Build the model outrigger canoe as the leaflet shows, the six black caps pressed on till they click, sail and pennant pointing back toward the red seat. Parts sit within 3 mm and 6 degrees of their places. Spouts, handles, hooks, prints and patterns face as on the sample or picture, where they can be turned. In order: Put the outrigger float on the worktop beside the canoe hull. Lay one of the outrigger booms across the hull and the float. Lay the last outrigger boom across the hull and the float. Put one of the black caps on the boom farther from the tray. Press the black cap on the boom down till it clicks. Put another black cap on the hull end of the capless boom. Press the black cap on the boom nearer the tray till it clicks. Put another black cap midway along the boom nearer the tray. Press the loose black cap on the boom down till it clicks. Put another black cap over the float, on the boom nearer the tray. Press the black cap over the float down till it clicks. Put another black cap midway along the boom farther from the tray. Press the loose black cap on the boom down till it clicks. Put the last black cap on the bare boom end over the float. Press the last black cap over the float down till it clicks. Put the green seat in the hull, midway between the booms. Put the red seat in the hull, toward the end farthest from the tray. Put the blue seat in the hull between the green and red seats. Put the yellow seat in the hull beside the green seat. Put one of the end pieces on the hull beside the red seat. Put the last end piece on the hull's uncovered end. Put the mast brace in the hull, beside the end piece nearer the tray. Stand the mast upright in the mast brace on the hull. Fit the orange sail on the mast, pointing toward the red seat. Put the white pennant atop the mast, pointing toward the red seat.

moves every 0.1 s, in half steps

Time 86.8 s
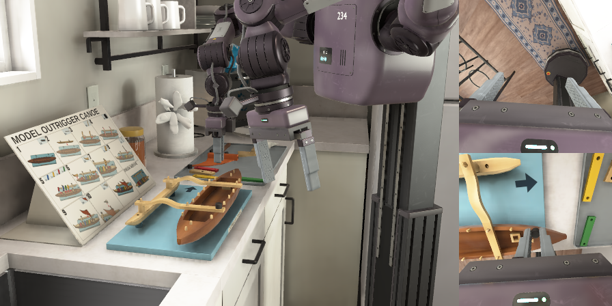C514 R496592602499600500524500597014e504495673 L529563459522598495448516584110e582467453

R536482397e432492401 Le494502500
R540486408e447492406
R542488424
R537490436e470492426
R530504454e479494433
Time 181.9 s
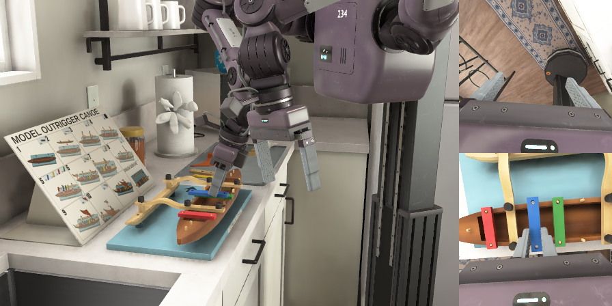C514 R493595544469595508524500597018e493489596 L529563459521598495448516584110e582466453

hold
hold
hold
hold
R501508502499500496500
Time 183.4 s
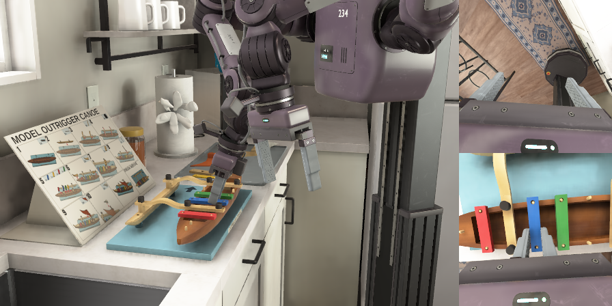C514 R493600544470595507524500597018e493491595 L529563459521598495448516584110e582466453

hold
hold
hold
R501506504499500496510
hold
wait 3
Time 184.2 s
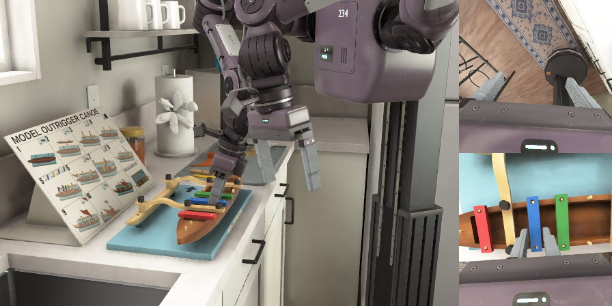C514 R493601544470595507523501597026e493492595 L529563459521598495448516584110e582466453

hold
hold
hold
hold
R508478499
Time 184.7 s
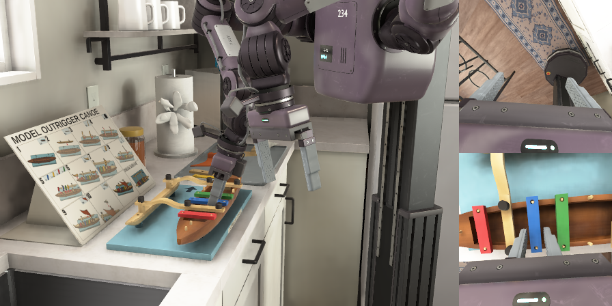C514 R493601544472596506524501597028e492492596 L529563459521598495448516584110e582466453

R513454500500502500540
R512438511499506498540
R508436529499512498540e500446523
R502458567499528496540e494448544
R497484601497546492540e482478576
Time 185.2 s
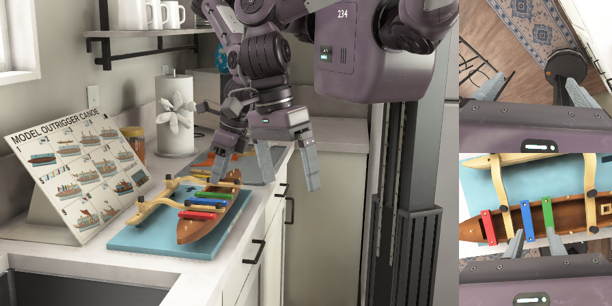C514 R495588550474596509535501594047e492481602 L529563458521598495448516584110e582466453

R490502624497556491540e476504603
R488510631494560489540e484510618
R489512633493562492530
R490512630493562492500
R490512630491560493500
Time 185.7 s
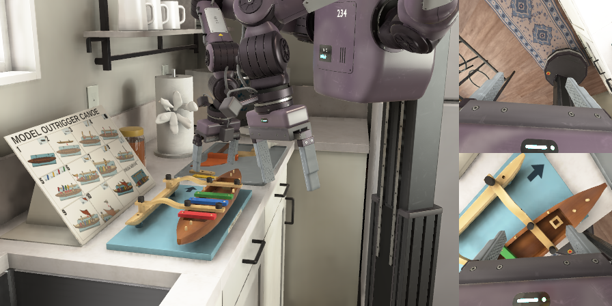C514 R492590582488598514576501564106e489483638 L529563459522598495448516584110e582466453

R490510630492560494500
R488510631492562496500
R487512627490562497500
R487512623489560499500e600542631
R488510618491556499500e606550610
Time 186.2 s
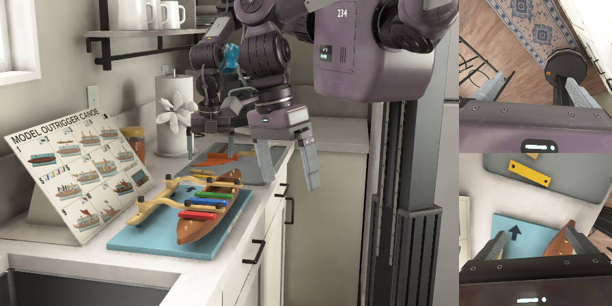C514 R489593617499600507599500511106e509491678 L529563459521598495448516584110e582466453

R490514607494550500500
R490520592494544502500
R492532568494534502500
R494546551496526501500
R497552528498514501500
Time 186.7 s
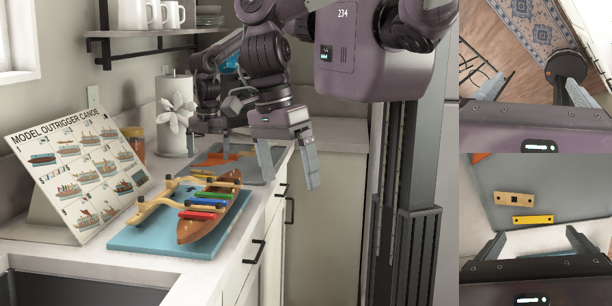C514 R485601643500600500595500468106e529498692 L529562459521598495448516584110e582466453

R500548513501506502500
R501536504501502502500
R502524499
R504510499
hold
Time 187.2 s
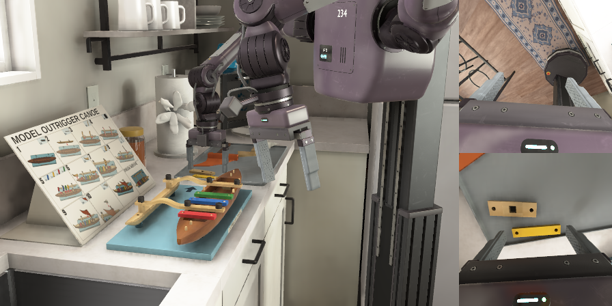C514 R485611645500600500594500465106e526499691 L529563459522598495448516584110e582466453

hold
hold
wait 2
R501498497
R502498495
hold
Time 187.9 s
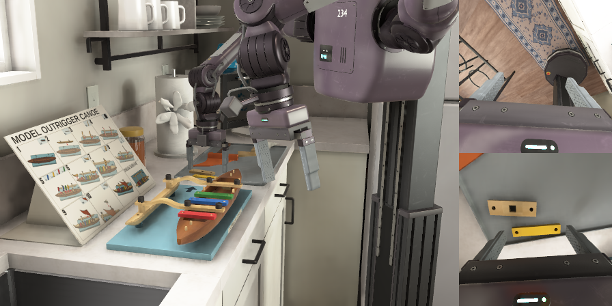C514 R485610644500600500594500465106e526499690 L529563459521598495448516584110e582466453

hold
hold
R503512501
R503526503
R503528503e485508488
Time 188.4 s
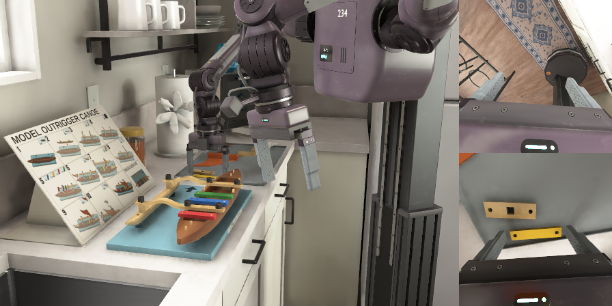C514 R485613645500600500594500465106e524499690 L529563459521598495448516584110e582466453

R504520501e490512491
R504510499
R502502499
hold
R503498501500502500460
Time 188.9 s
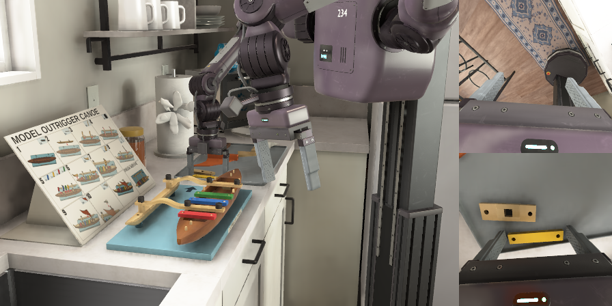C514 R485617645500600500594500465106e524500689 L529563459521598495448516584110e582466453

R502498499500502500460
R502498499500500500460
R502498499500498500460
R502500499500500500490
R503500501500500500490
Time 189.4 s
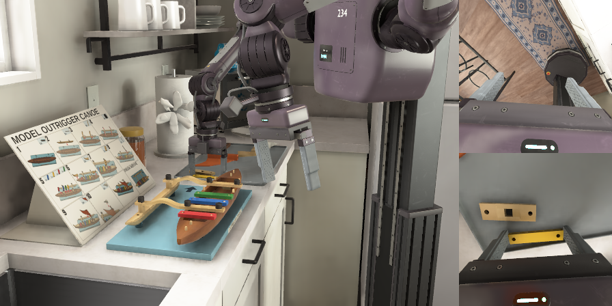C514 R485616644500600500594500465095e523500689 L529563459521598495448516584110e582466453

R504500501500500500490
hold
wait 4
R502480499
R503458497
R504430486
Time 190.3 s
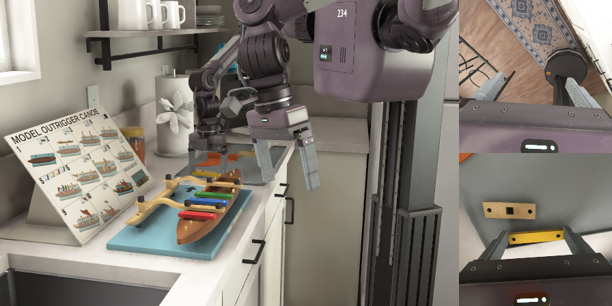C514 R485614644500600500594500465095e526500690 L529563459522598495448516584110e582466453

R507410470500498500500
R509416440
R514434411500496500500
R515460391502494499500
R516482382500494500500e405490433
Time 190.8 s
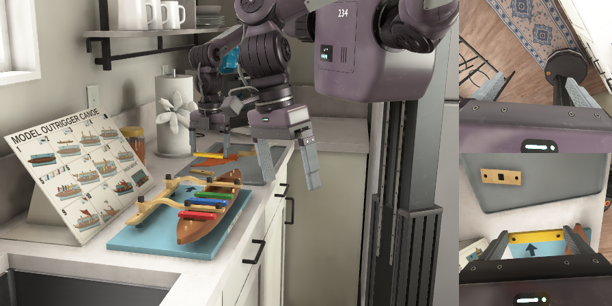C514 R488593626500600500595501468095e519498686 L529562459521598495448516584110e582466453

R518492382499494498500
R519492383500494500500
R522492385498494501500
R520492387498496501500e429500400
R519492396500496500500e441496398
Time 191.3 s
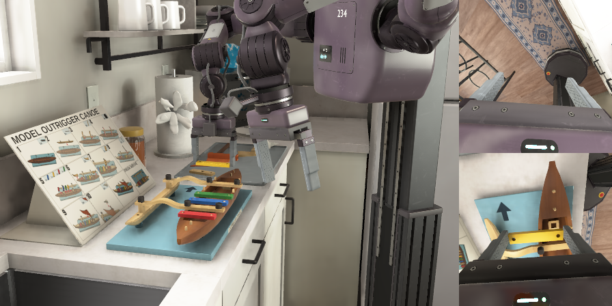C514 R492592593500600500596500473095e496497662 L529563459521598495448516584110e582466453

R516494406500496500500e455498406
R514498419497496499500e470486413
R511500433498496501500e478484423
R508506451e485498439
R508514463500498500500e490508453
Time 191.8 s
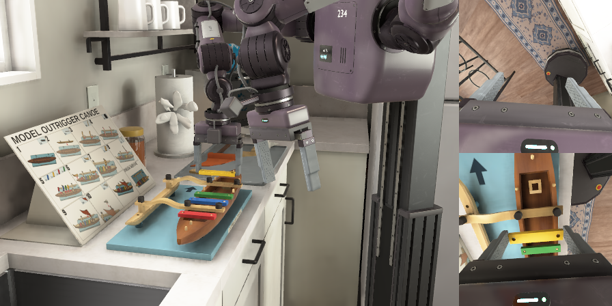C514 R495591573500600500597500476095e488494639 L529563459521598495448516584110e582466453

R504518482
R501516496
R501510504
hold
hold
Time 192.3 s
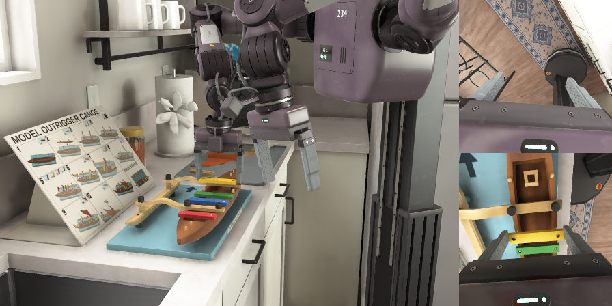C514 R496595569500600500597500476095e487496636 L529563459521598495448516584110e582466453

hold
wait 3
R501498504
hold
R501500504
hold
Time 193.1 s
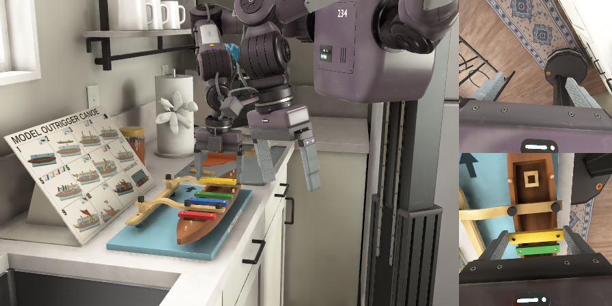C514 R496595569500600500597500476095e487496636 L529563459521598495448516584110e582466453

hold
R501508502
R503518501
R503520501498500501500
R501516502
